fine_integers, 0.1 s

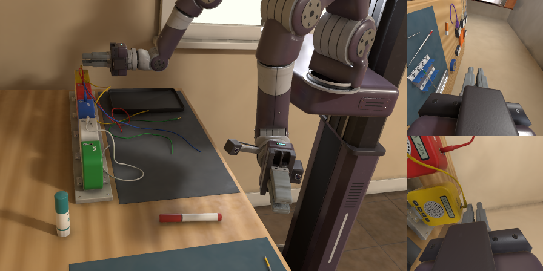R 648 -243 135, 99 16 -1, 1 0 100, 10. L 257 502 182, 20 98 -1, 1 1 100, 10. Camera 511 1019 602, -18 -85 -49, -98 14 11
64764,-24267,13526,11425,13332,13205,1001,25670,50174,18167,2263,21320,21094,957

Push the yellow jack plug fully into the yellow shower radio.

65676,-23676,13258,11437,13329,13190,1002,25696,50247,18128,2265,21337,21076,979
